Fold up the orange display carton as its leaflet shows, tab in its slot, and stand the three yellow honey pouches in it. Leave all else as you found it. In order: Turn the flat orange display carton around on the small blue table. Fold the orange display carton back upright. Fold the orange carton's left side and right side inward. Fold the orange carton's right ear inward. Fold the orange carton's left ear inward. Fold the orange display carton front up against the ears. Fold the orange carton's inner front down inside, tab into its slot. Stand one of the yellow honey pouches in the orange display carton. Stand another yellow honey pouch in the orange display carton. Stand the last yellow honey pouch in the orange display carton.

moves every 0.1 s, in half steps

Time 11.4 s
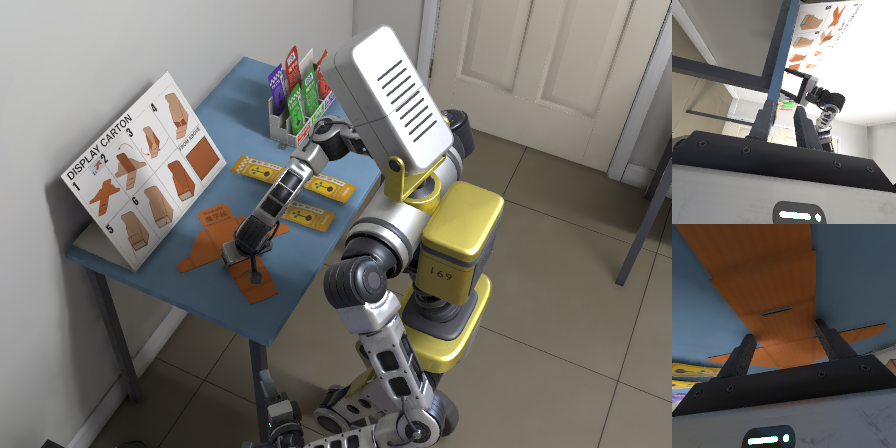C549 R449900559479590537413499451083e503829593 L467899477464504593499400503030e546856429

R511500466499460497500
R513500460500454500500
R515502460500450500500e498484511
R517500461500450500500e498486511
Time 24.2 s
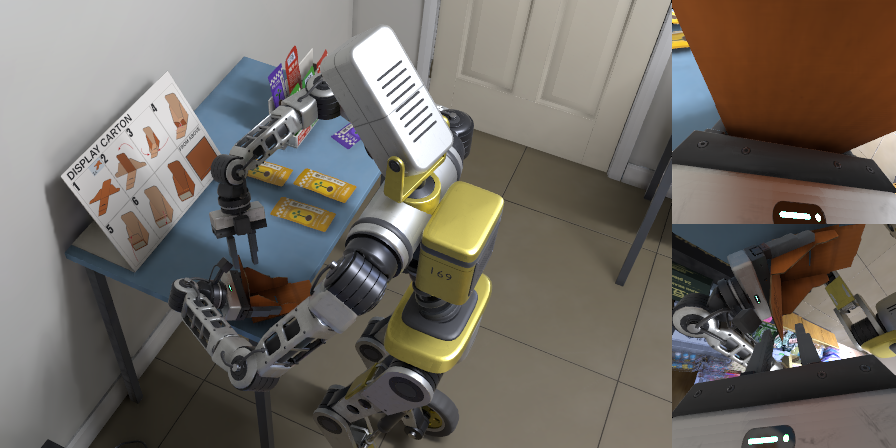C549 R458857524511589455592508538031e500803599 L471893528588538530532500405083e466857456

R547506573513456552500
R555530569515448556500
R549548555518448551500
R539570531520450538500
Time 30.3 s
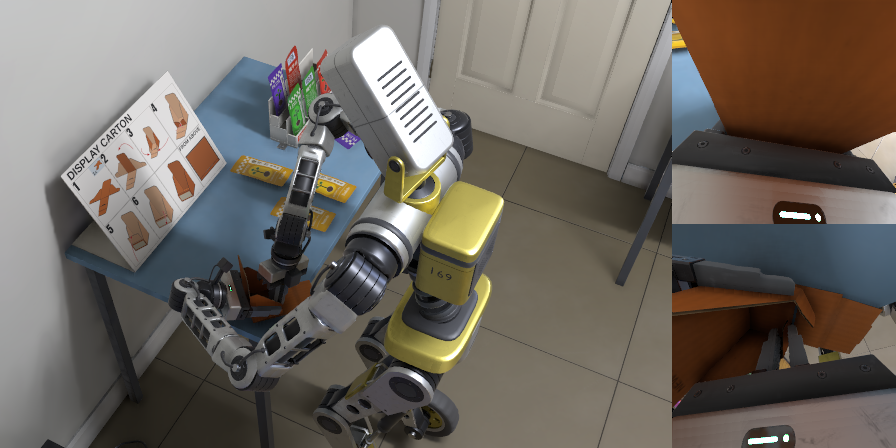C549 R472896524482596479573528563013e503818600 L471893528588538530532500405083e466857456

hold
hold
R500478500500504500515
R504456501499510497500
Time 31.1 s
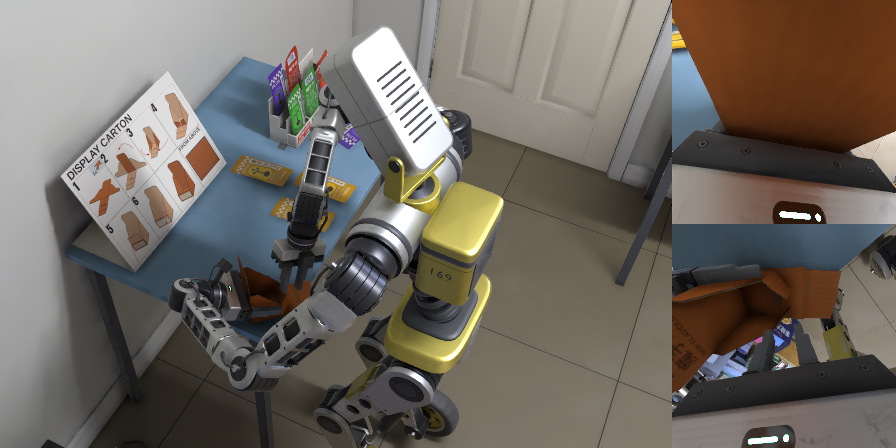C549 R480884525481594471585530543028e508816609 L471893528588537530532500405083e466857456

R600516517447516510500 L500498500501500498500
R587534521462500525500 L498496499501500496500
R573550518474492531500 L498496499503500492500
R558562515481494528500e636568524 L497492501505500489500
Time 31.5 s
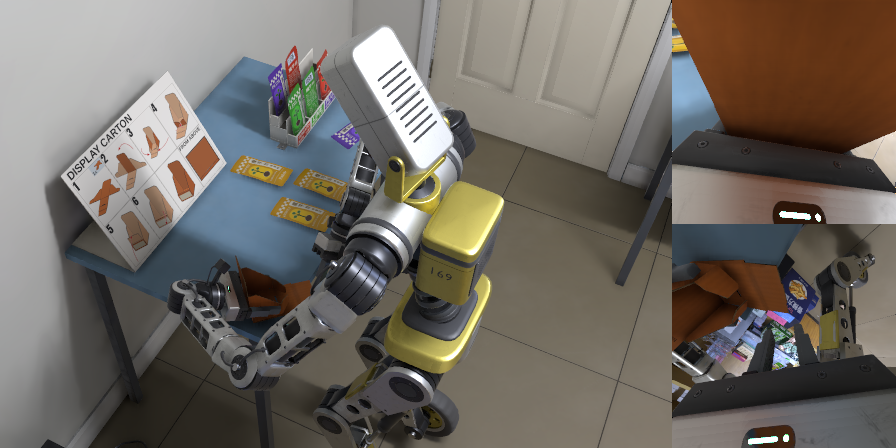C549 R499891530467577445580553527028e538831627 L471892528589534530532500405083e466857457

R535572509488496518500e608566501 L496490499506500485500
R511576505496498509500e569558484 L494490498506500485500e494496513
R489568498499500504500e535550473 L492492497507500483500e491492513
R474558492499500504500e516546470 L492490497506500485500e491494513
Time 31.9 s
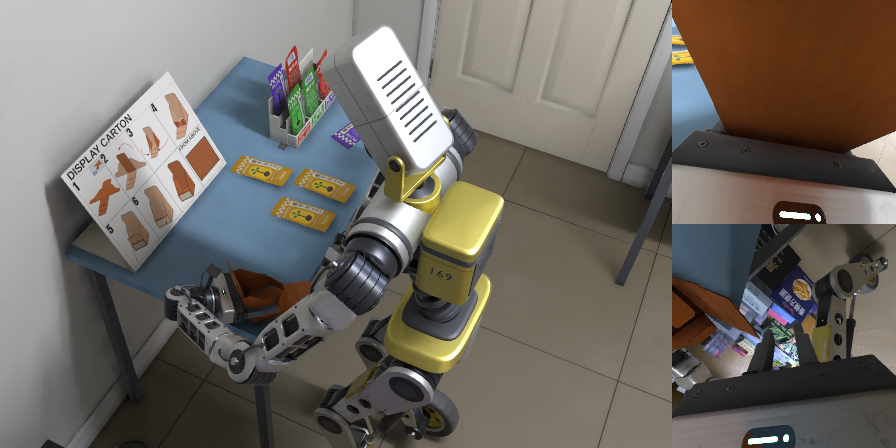C549 R502908530461570440574562525028e555844624 L469890527593520532532501405083e465856459

R466544489500502507500e507542468 L496492499505500486500e492496512
R465526488500502510500e507536471 L498496499502500489500e493496510
R471494490498502513500e518524481 L498498499
R480468494495502514500e530514491
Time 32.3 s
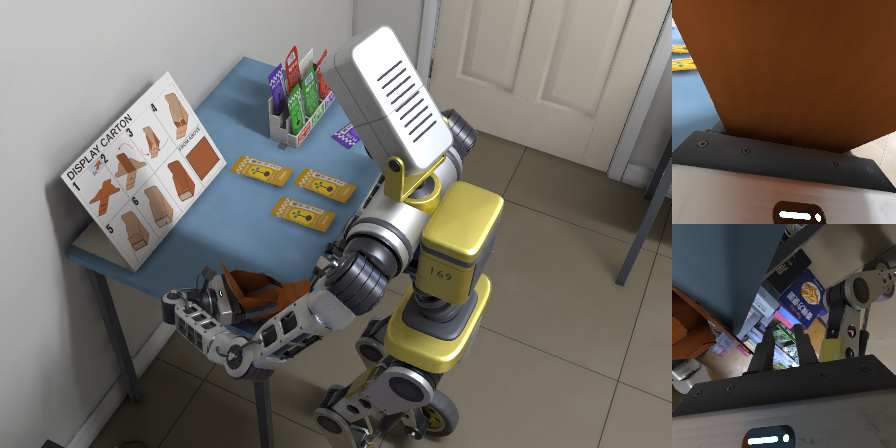C549 R495910528454566440569569523028e557851618 L469889527594514532532500405083e464855461

R483458496494500515500e526506498 L500500500
R480458494494498513500e513504499
R472464491496498507500e497506493
R467470488e483508489
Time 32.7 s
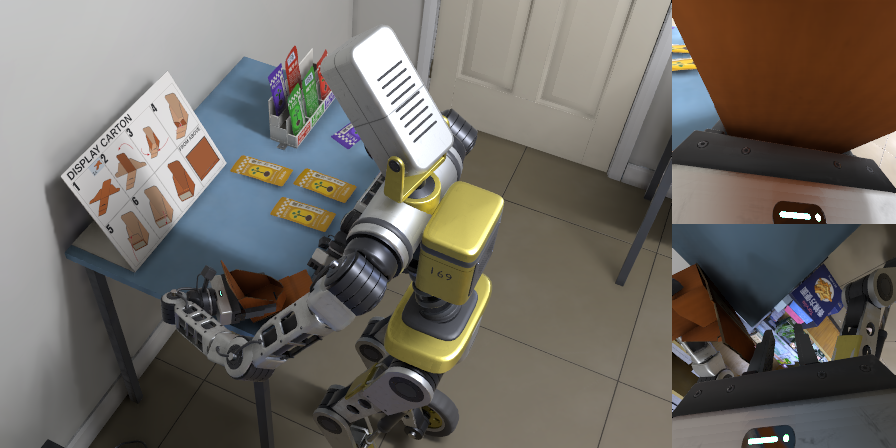C549 R490902526451560437564574521028e560853618 L469889527594514532532500405083e464855461

R465476488501498496500e464502492
R468480490501496488500
R471482490502496487500 L503504502498500506500
R472482491500498490500 L506508502495500514500e494492481
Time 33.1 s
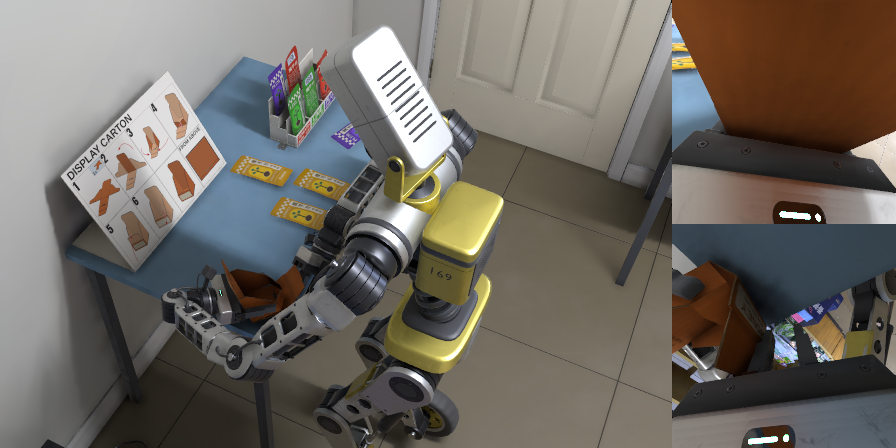C549 R483898524457564437568569523027e550851617 L469890527593517532532500405084e464855461

R477486491498498496500 L511512502494500520500
R482488495495496504500 L511512502493500522500
R485484497491496513500 L509512504494500520500
R491482499487494520500 L506512502493500517500
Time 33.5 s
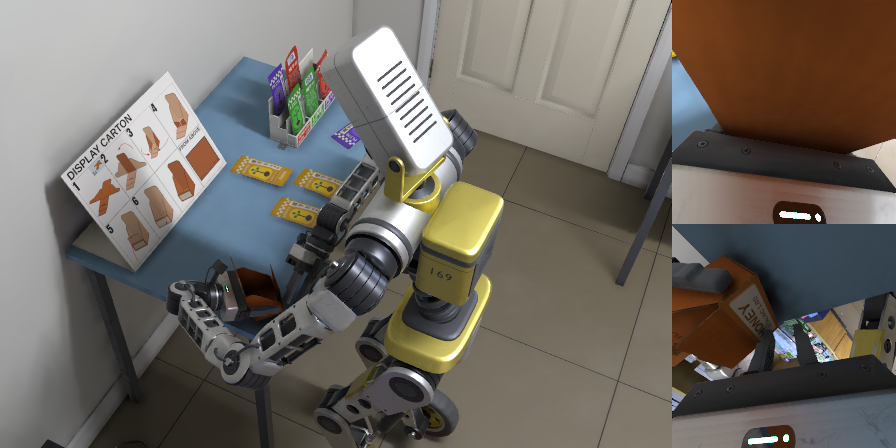C549 R480895523456558432564574521028e546850617 L470892528589533530532500405084e463854456

R491480499485494522500 L504510501497500512500
R489482498489494519500 L503504499498500506500
R492488497494496513500 L502502501498500503500
hold
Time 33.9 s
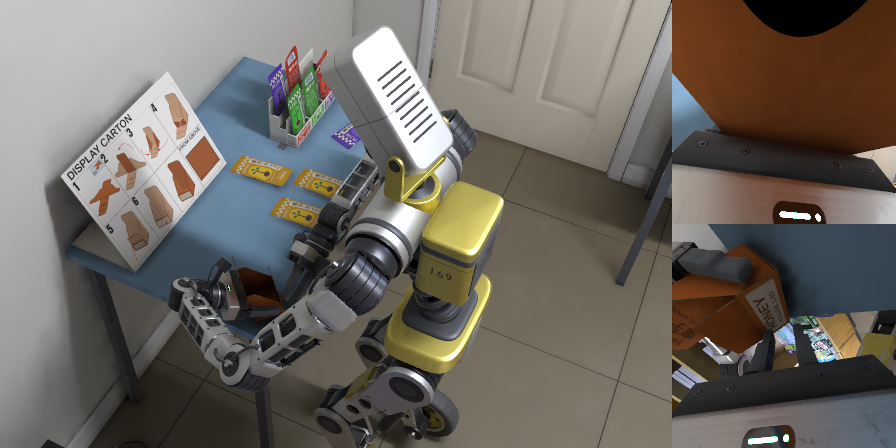C549 R479892523453549427555581519027e547848619 L470893528588537530532500405084e462853455

hold
hold
R486490500497500505507 L504502501502500501503
R474484502494498508500
R468480500494496505500 L506504502500500500500
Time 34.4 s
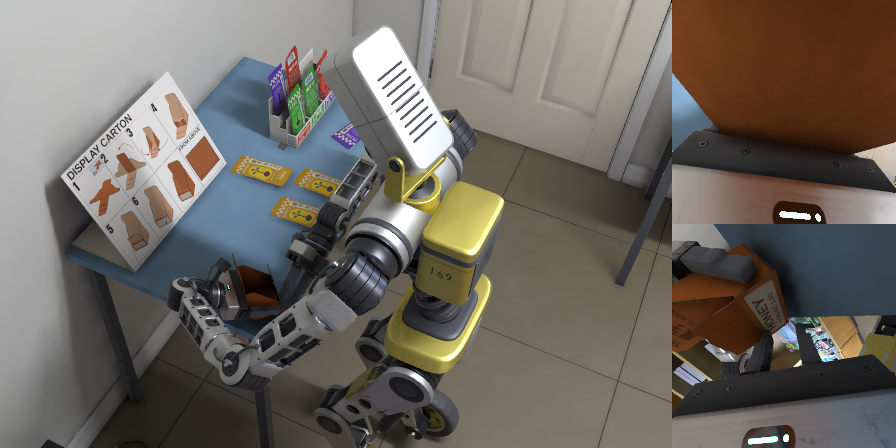C549 R478891523452547426553583518032e545846620 L470893528588538530532500405087e462853455

R466482501498498499500
R468488500508502481500
R471490500518508464500
R471492500521510454500e434474479
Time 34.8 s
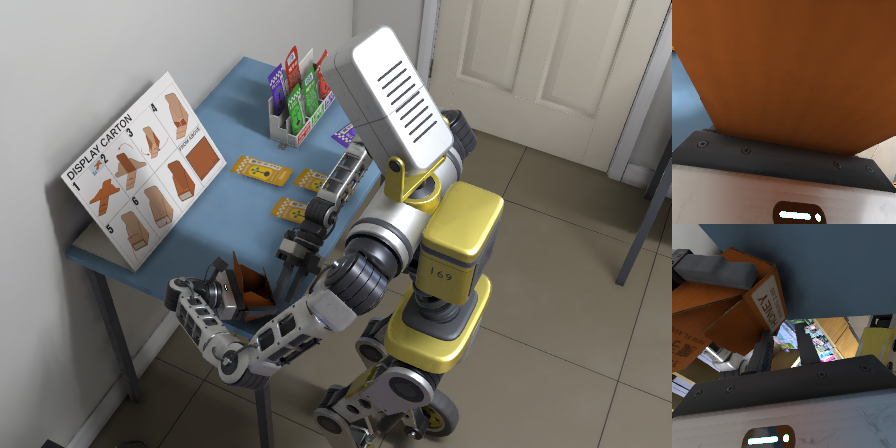C549 R475891523462558428566572524031e536841620 L469892528588537530532500405087e462852455

R471492497524510454500e420464472
R471492497532514456500
R471492500539516461500
R473496508546518471500
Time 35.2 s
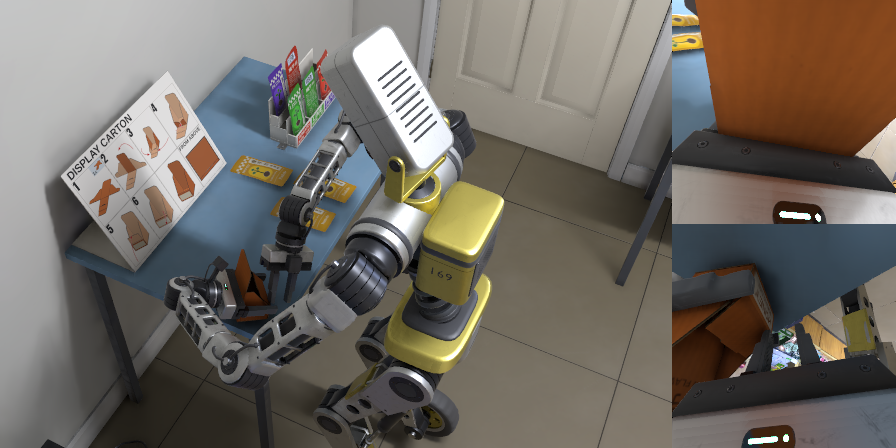C549 R473891522485584448588535531031e518833611 L469891528588538530532500405087e461852455

R472506517554516481500
R470518519557516491500
R469530520556514499500
R479538517543510500500
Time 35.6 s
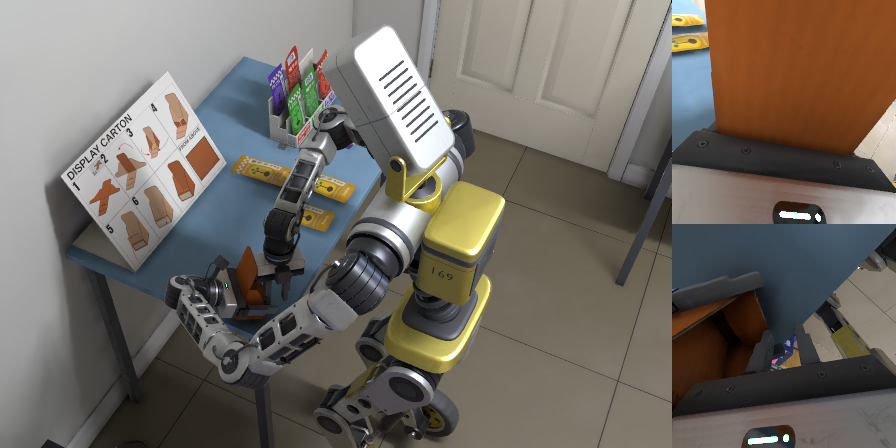C549 R472892523493598481594513533030e504826597 L469891528587538530532501405088e461852455

R486548510528506495500
R486550510517504492500
R496502499500500500500 L496502499500500500500
hold
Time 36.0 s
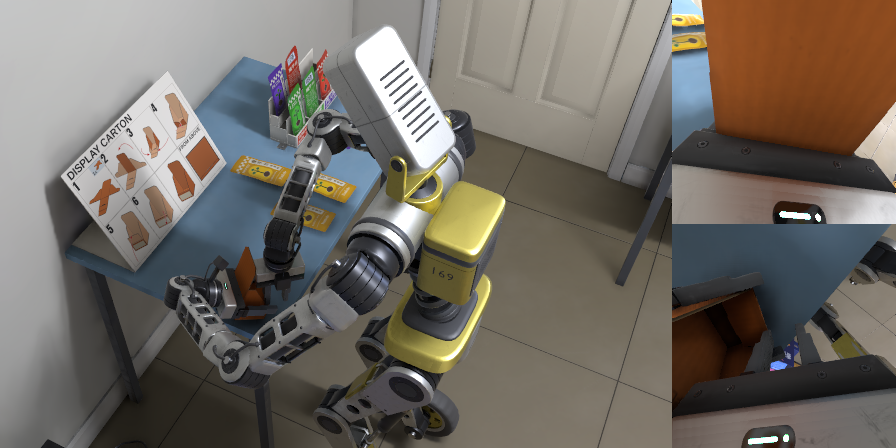C549 R472892524491599493594511532033e502825594 L468892528587538530532501405088e461852456

L500502500
hold
hold
R499502502500500500500
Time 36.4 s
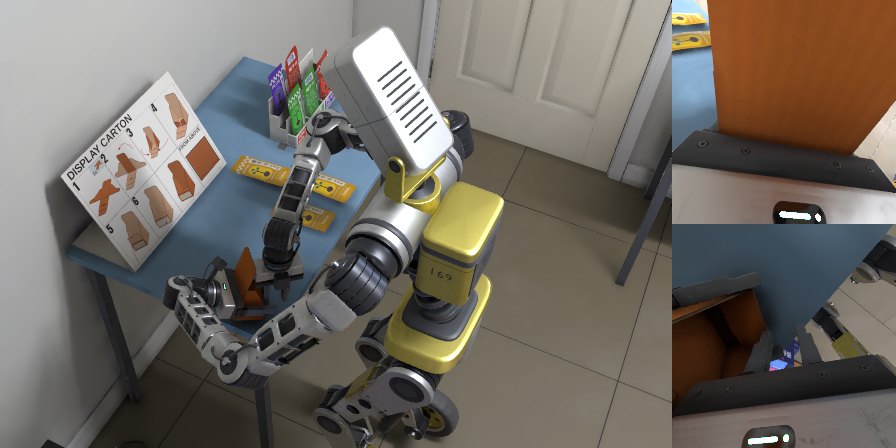C549 R471892523492599493594510532033e501825593 L468892528587539530532501405087e461852455

R499502502500500514497
R496502502498502528500
R493502503494502534500
R490502500491502535500
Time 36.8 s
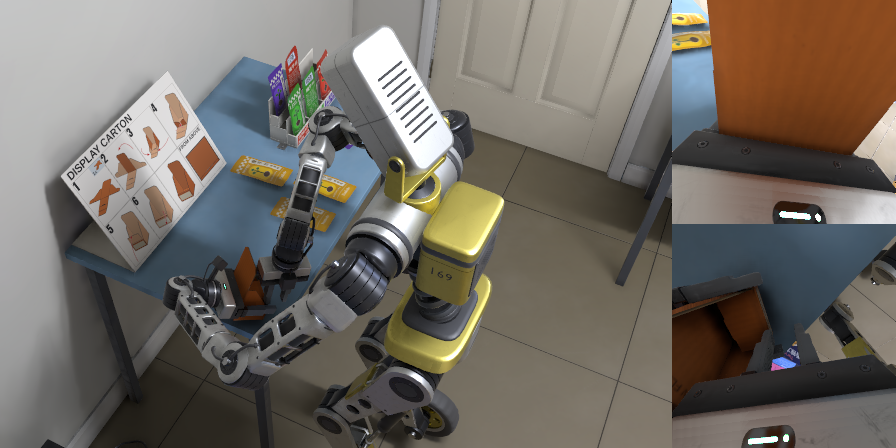C549 R471892523475596491591527531030e503825597 L468892528587539530533501405087e461852455

R484502499489502534500
R479500498488500535500
R477498499490500532500
R478500500491502528500
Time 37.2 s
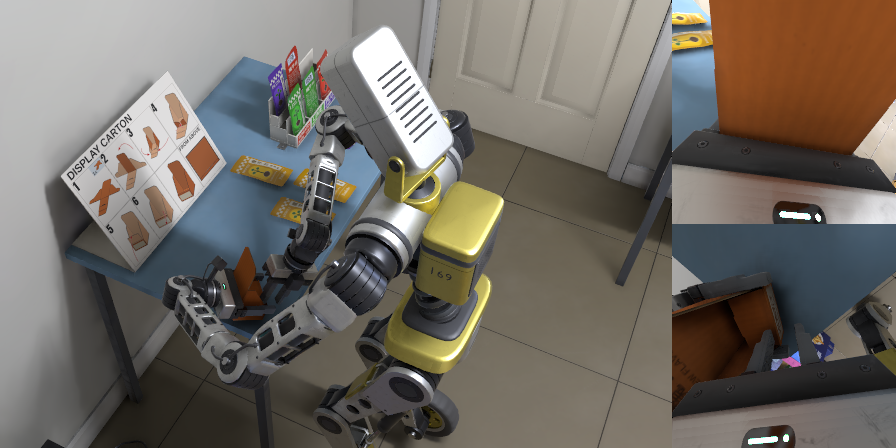C549 R468892523454588484583548529030e507829601 L468892528587539530532501405087e461852455

R484506499493502522500
R487506501497500512500
R489504502498500506500
R487504501499500504500
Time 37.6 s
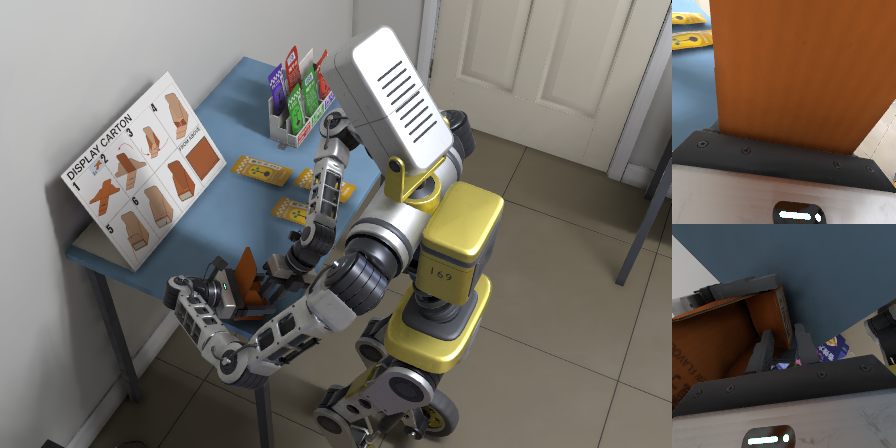C549 R465893523443580480576560526030e510832602 L468892528587539530532501405087e461852455

R488506499
R490508500501500496500
R492508502503502492500
R492508502503502492500
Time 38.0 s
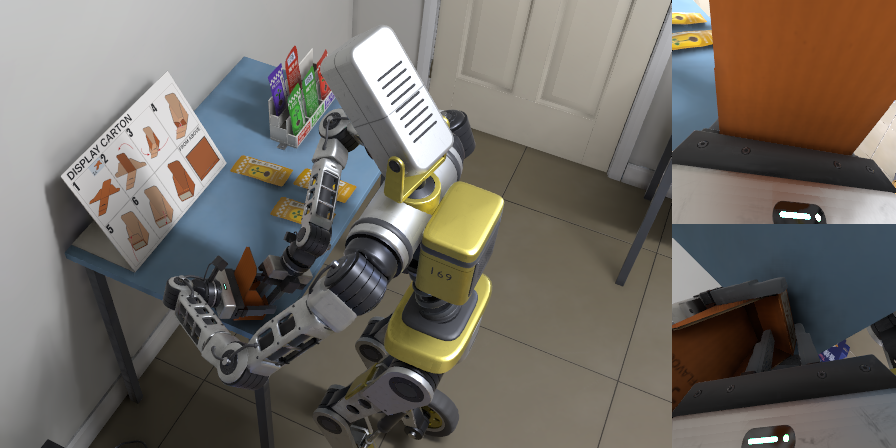C549 R463894523444581481577559526030e509831601 L468892528587539530532501405087e461852455

R493508500503500492500
R493510500504500491500
R493510500502500489500
R494510501501500491500
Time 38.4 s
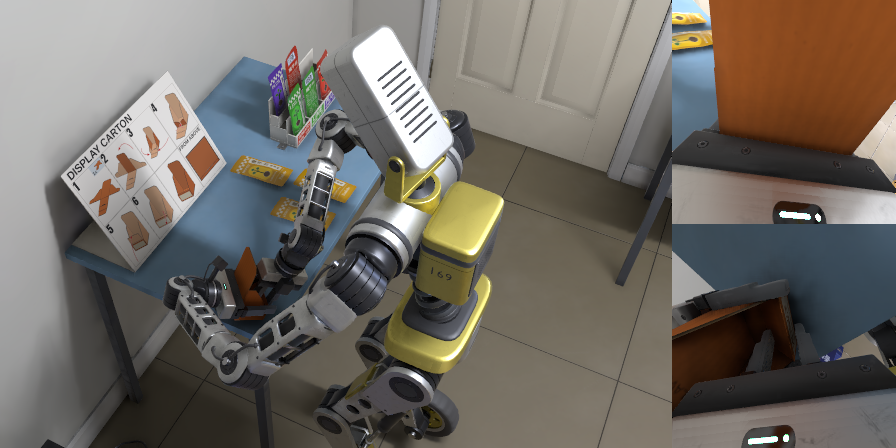C549 R461896523450585483581553527030e507830599 L468892528587539530532501405087e461852455

R497510501503500492500
R498508499503500492500
hold
hold
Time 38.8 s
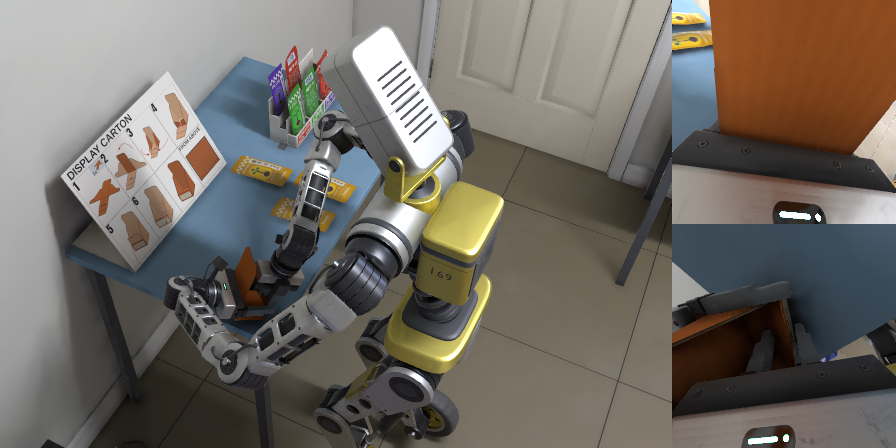C549 R460897523454587484583549528030e506830598 L468892528587539530532501405087e461852455

hold
R506504502501500498487
R509506504503500495500
R509502504504500491497
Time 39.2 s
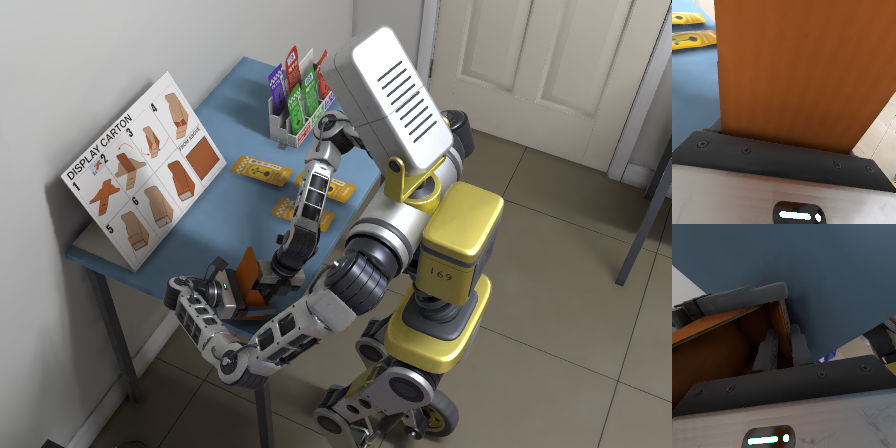C549 R462898523456588485584547529019e506830598 L468892528587539530532501405087e461852455

R509502504506500485500 L500502500
R511502505507500478500
R514502505508500474500 L500504500499500497500
R514502505509500472500 L500504500
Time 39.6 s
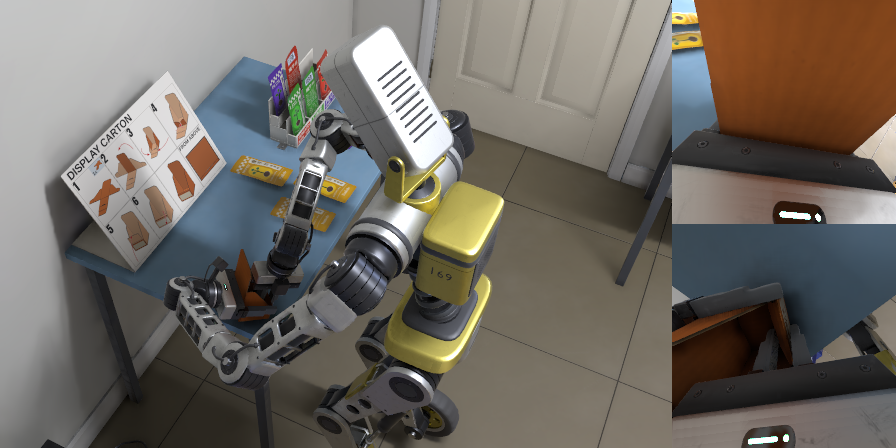C549 R464898524470595490590532531018e503827595 L468892528587538530532500405087e461852455

R515502506510500471500 L500504500
R515502506509500472500 L500504500
R514502505510500475500 L500504500
R511502505507500478500 L500504500
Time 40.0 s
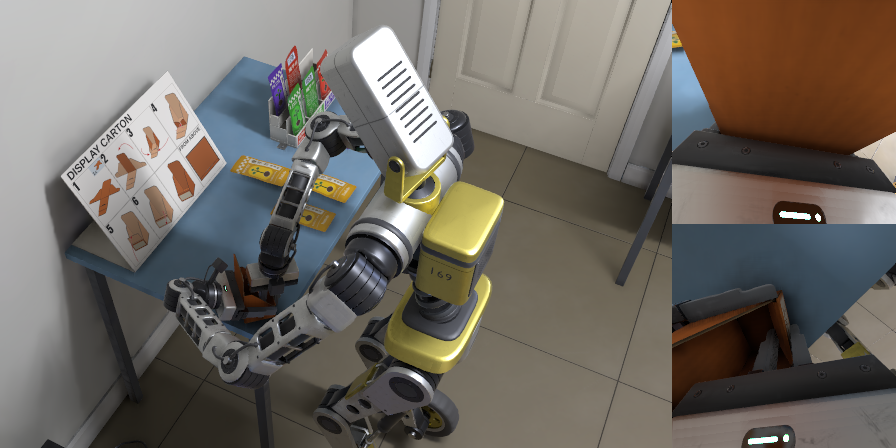C549 R467898525490599497594511532018e501825591 L468893528588537530532500405087e462853456

R508502503507500483500
R506502502504500491500
L500500500
hold
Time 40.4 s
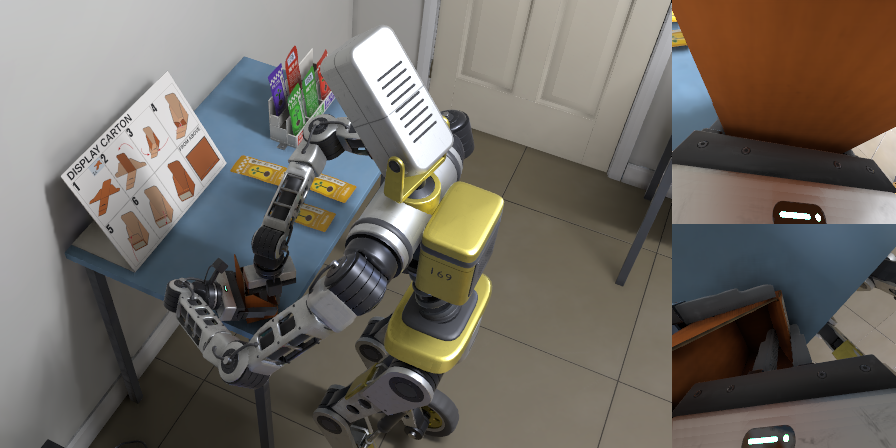C549 R468898525497600499595503532018e500825589 L468893528588538530532500405087e462853456

hold
R502502501499500497493 L500500500499500497496
R502502501501500496500
R503500502502500494493 L500500500500500500500
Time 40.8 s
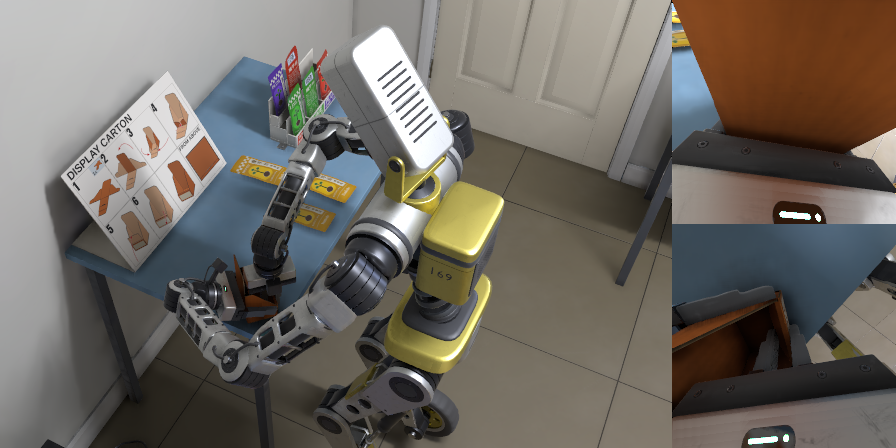C549 R469898525498600499595502532017e500825589 L468893528588537530532500405084e462853456

R505500503502500494500 L500502500
R505498503
hold
R502500501501502498492
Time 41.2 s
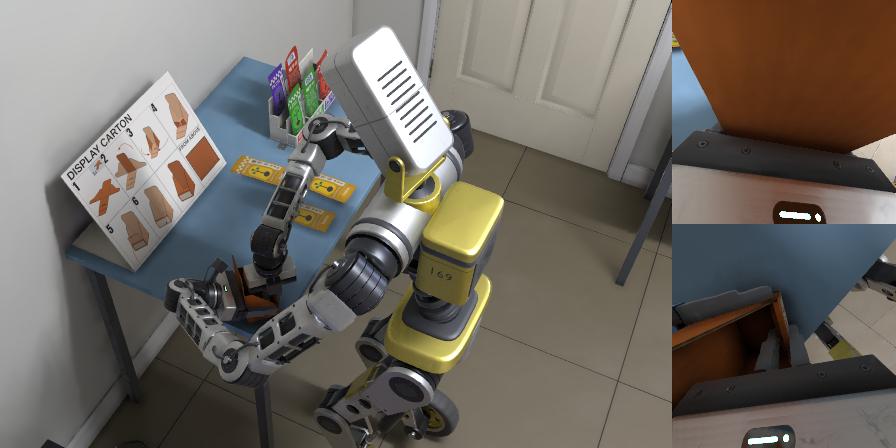C549 R469897526500600500595500533014e500824589 L468893528588537530532500405084e462853456

hold
R500500500501500498500
hold
hold
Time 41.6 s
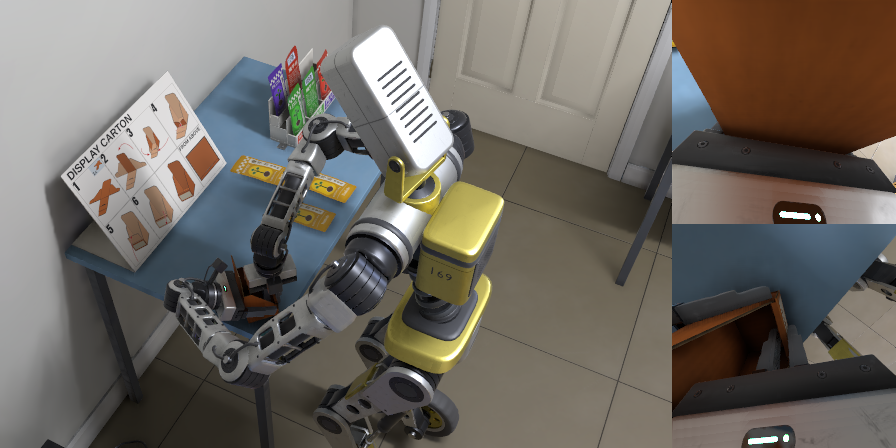C549 R470897526501600500595499532012e500824589 L468893528588537530532500405084e462853456

hold
R497498501
hold
R497498501
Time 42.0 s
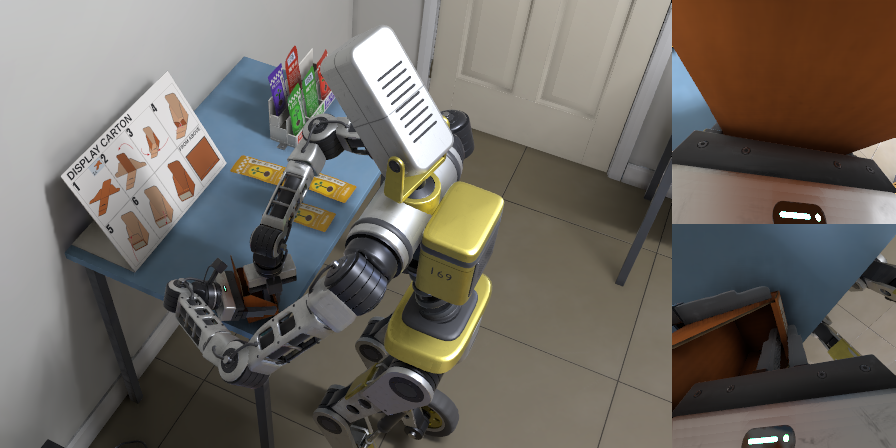C549 R470897526501600500595499533012e499824589 L468893528588537530532500405084e462853456

hold
hold
R497498501500500500490
hold
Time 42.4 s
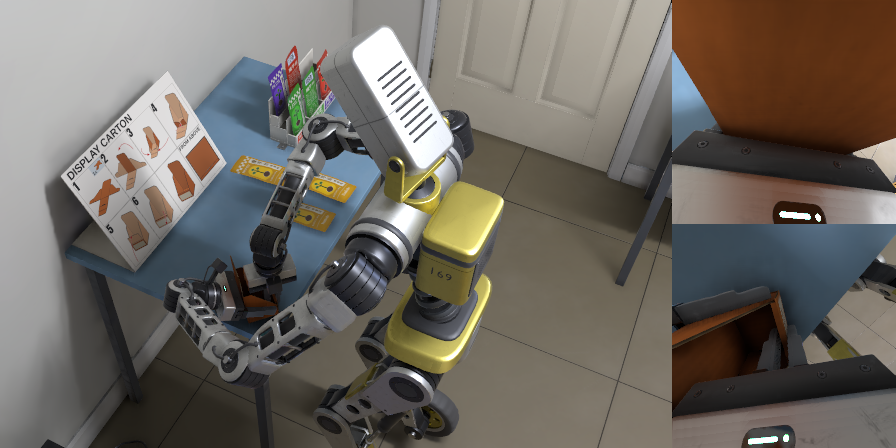C549 R470897526501600500594499533011e499824589 L468893528588537530532500405084e462853456

R497500501499500504500
R497502501495502514500
R498500499493500522500
R500496500491500523500
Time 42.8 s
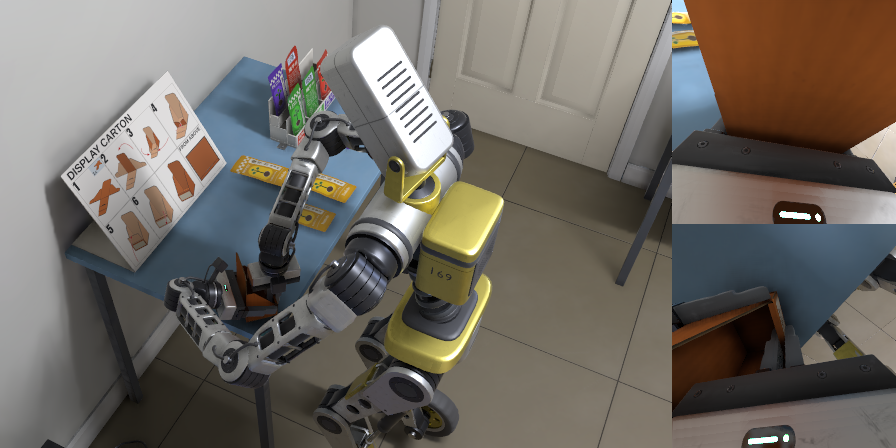C549 R469898526491600497594509532006e501825591 L469893528588537530532500405084e462853456

R501494498492500519500
hold
hold
hold
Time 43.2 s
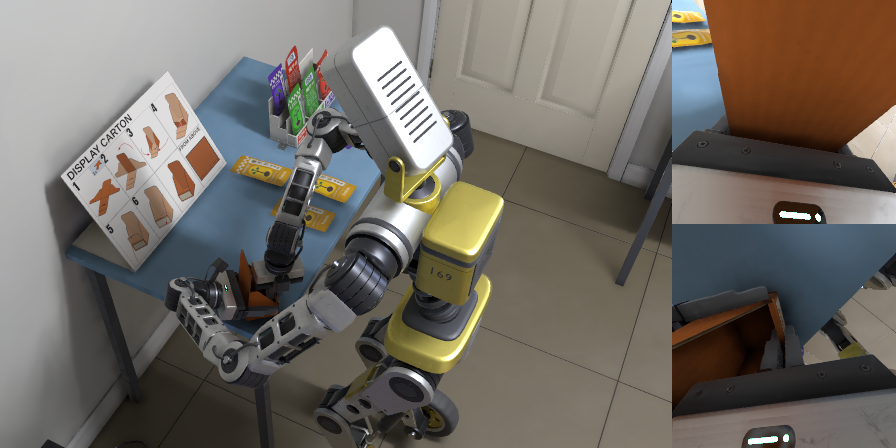C549 R470897526486599495594515532006e502825594 L469893528588537530532500405084e462853456

R500500500504500491500
R497504501509500480500
R497508501509500480500
R499510502507502483500
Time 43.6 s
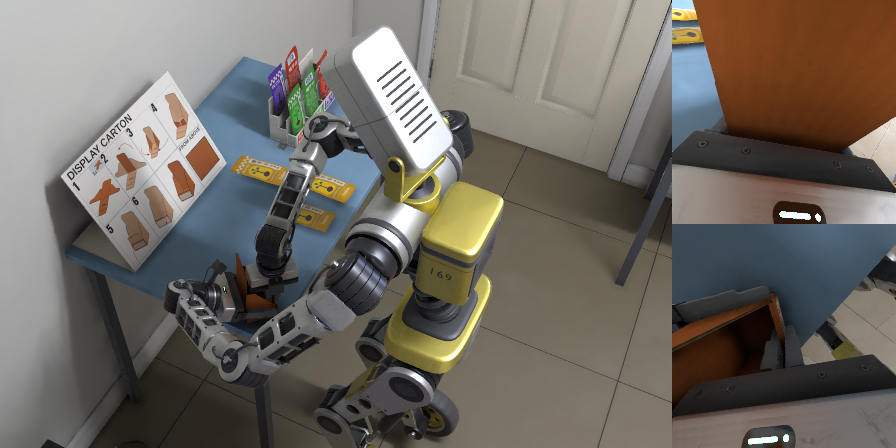C549 R469898526496600499594504533006e500824590 L468894528588537530532500405084e462853456

R501514503
R501514503
R501516503
R501520503
R501520503502500497500
hold
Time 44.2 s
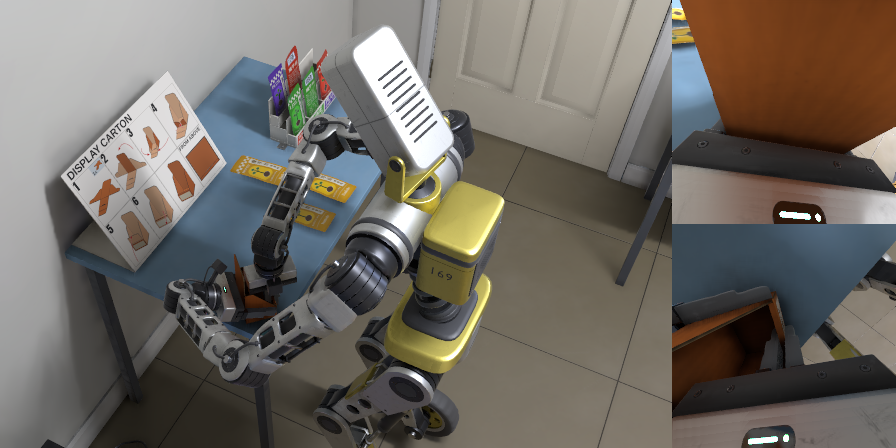C549 R469898526500600500595501533006e500825589 L468894528588537530533499405084e462853457

hold
R501512503502500497510
R501504503
R501494498
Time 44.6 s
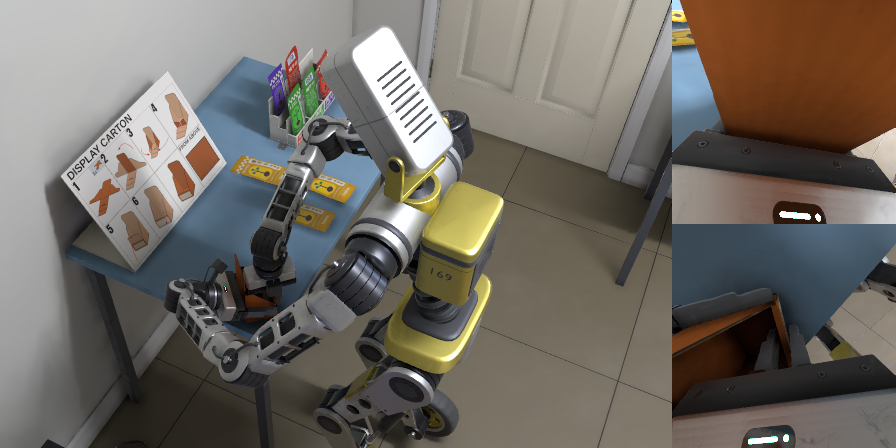C549 R469899526501600501595499533016e499825588 L468894528588537530532500405084e462853456

R501486498
R500484500
R499482502
R499488502
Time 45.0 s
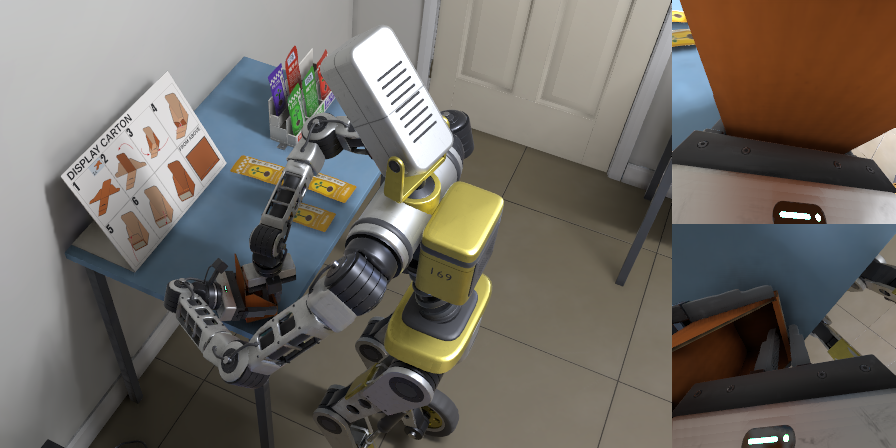C549 R469896526501600501595499533016e499823588 L468894528588537530532500405084e462853456

R500496500
hold
hold
R500484500500500500516 L500500500500500500494
R501466503500502500500
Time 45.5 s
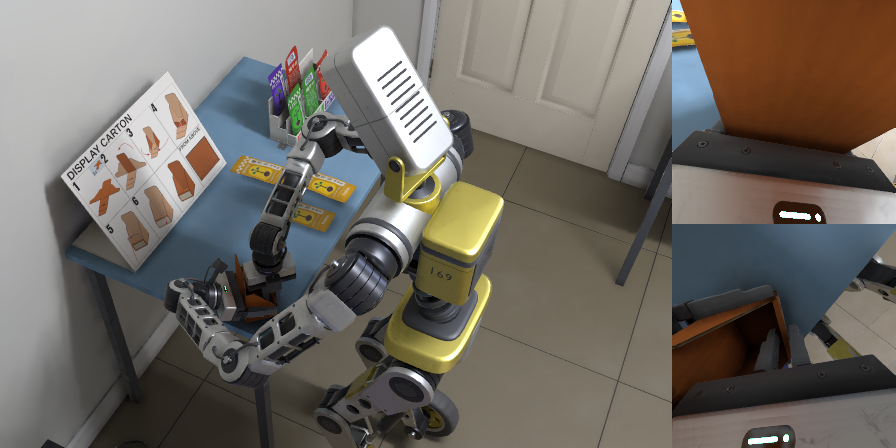C549 R469894526501600501595499533021e499822589 L468894528588537530532500405084e462853456

R500438524500506500500
R502420554500510500500
R493442592499516497500
R483478621499522497500
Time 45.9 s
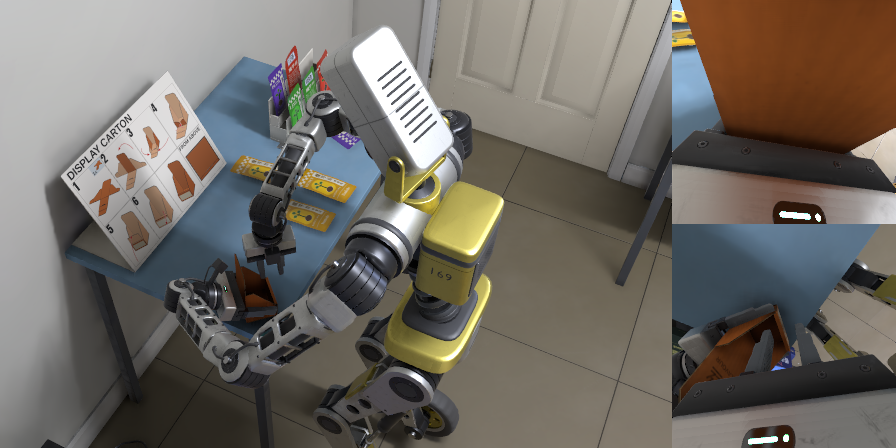C549 R469881534501600500596499527032e502814600 L468894528588537530532500405083e462853456

R477498634499526497500 L501498503
R476502636501526498500 L500494507
R476504636501526498500 L499494512501498498500
R477504637501526498500 L500496517502496497500
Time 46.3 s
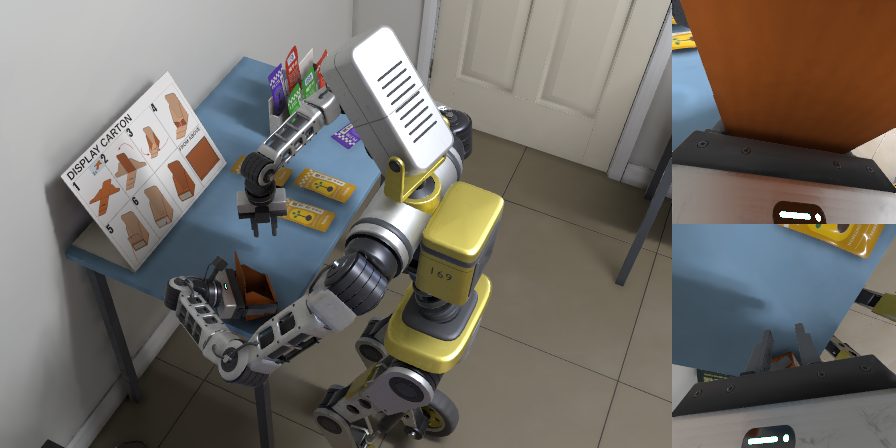C549 R464880563502600500600498508032e513812616 L468893529588537530532500405083e462853457

R477506637501526498500 L501498523502496494500
R477506634501526498500 L504498527502496494500
R477508634499526497500 L503496528502494494500
R477510634501526498500 L503496528503494495500
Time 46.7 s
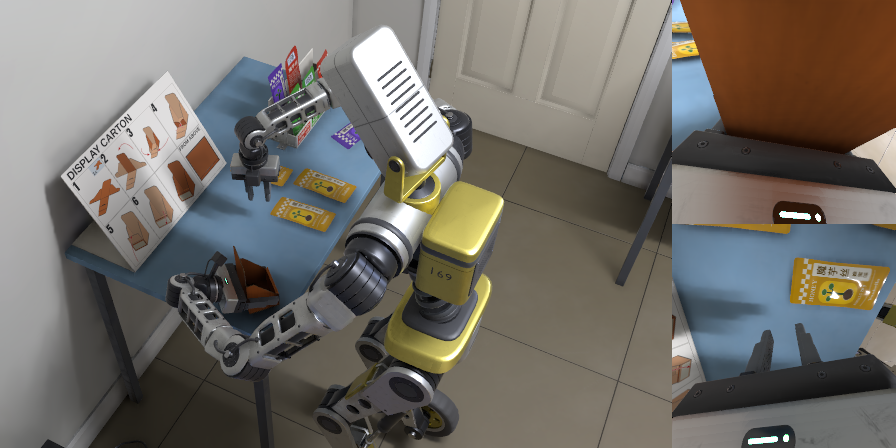C549 R459881593504600499599496488032e522812624 L469892534588533534536500407083e462854461

R477512634501526498500 L501496527503494495500
R478512632501524498500 L502496526502496494500
R480512619501522498500 L501498523501496496500
R482512601503520499500 L502498518502496497500
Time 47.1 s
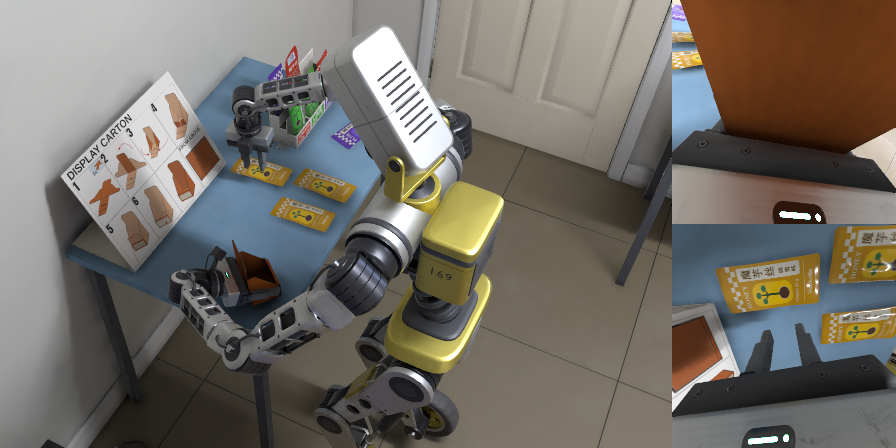C549 R454884625506600498594494468032e521813623 L469891541588528538539500408083e463855465

R485510575503514499500 L500498510501498498500
R488508553503510499500
R492504526
hold
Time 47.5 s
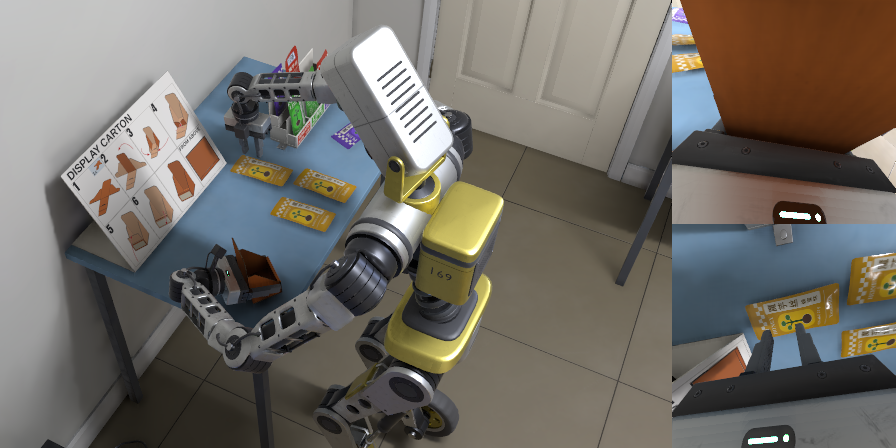C549 R452885638506600498591494460032e516815618 L469891542588527539540500408083e463855466

R498500499
R498500499500500500500
hold
hold
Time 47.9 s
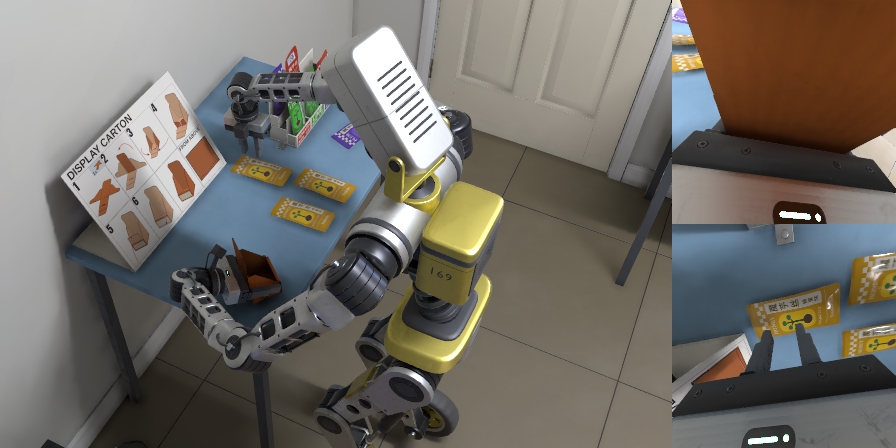C549 R451885638506600498591494460032e515815618 L469891542588527539540500408083e463855466

B501500500
B509500500
B521500500
B528500500
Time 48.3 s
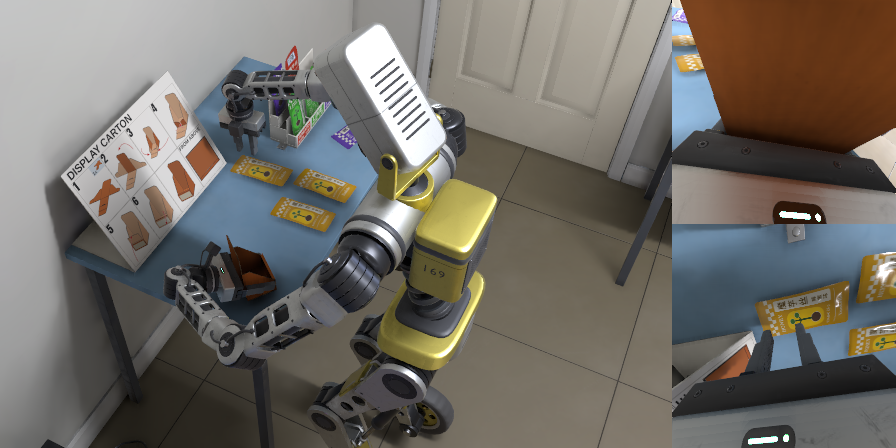C549 R448885639506600499591494460032e512815619 L466891544588528539540500409083e459855468

B523500499
hold
hold
hold
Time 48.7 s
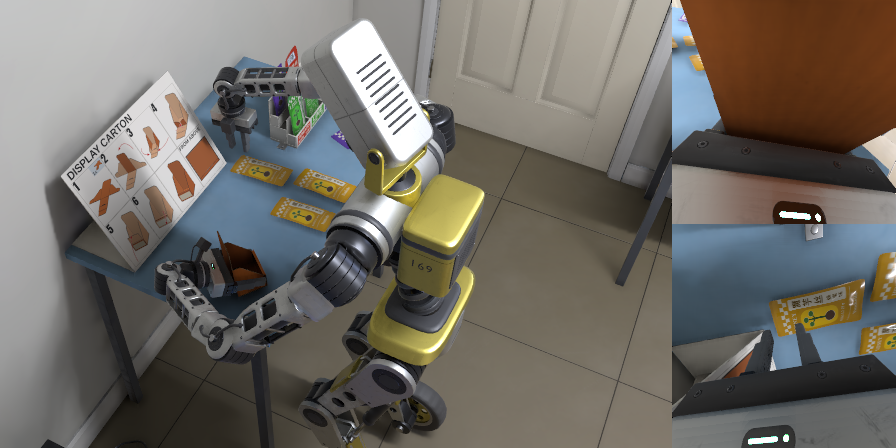C549 R443885642506600498591494460032e507815622 L461891547588527538540500408083e454855471

hold
hold
hold
R492530497499496502500
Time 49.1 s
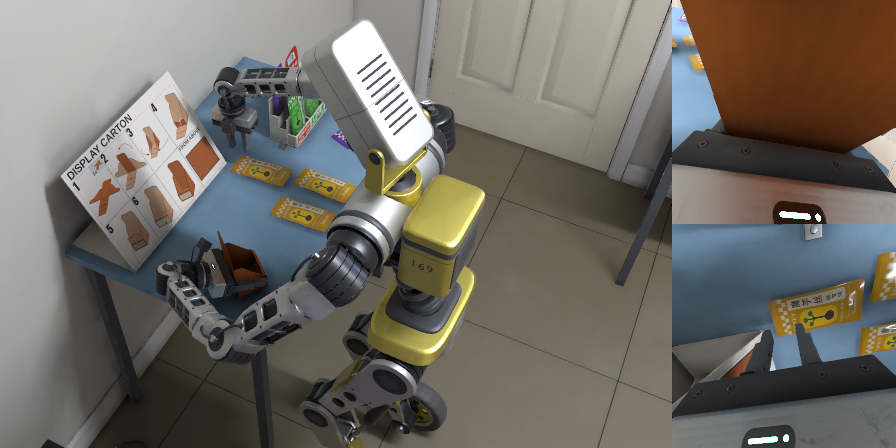C549 R443886643506600498591494460032e507815622 L461891547588527539540500408083e454855470

R483558496499494502500
R488564497
R496550499
R502532501
